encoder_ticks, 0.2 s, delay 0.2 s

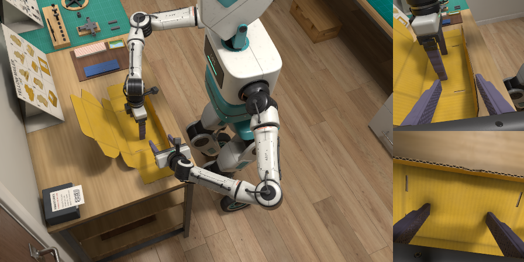R joints 84 14 -94 89 82 -83 70, 458 -13 15, 5 0 -100, -10 100 0, 114. L joints 52 74 -70 118 125 -42 110, 390 128 83, 12 -84 -54, -99 -10 -5, 70. Torso joints 315. Base. Camera 552 903 1424, -20 -49 -85, -95 30 5
3004,2209,974,3064,2976,1102,2848,114,2638,2889,1248,3391,3469,1575,3297,70,315,0,0,2048

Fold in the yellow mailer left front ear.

2992,2207,964,3060,2965,1114,2848,114,2472,3035,1258,3359,3765,1531,2911,30,314,0,0,2048
